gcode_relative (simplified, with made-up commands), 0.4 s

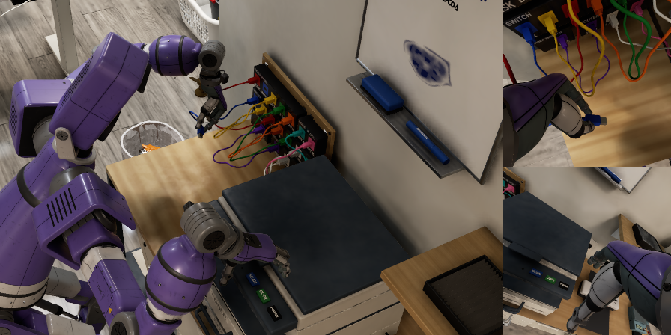R 341 -481 459, 0 0 -100, 100 0 0, 96, tips 15 -12 123, 21 106 124, 4 106 125, -13 107 122. L 501 246 175, -64 -30 -71, -69 -16 70, 3, tips 11 -34 124, 17 -58 126, 7 -45 62, -10 -43 56. Base. Camera -61 -1308 1675, 30 64 -71, 92 -38 4

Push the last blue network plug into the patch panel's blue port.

T2 G91 G1 X28.5 Y5.0 Z31.5 A11.9 B-9.2 C19.9 S0.0
T2 M100 (thumb) -0.1 -3.3 -1.7
T2 M100 (index) 0.4 2.1 -1.1
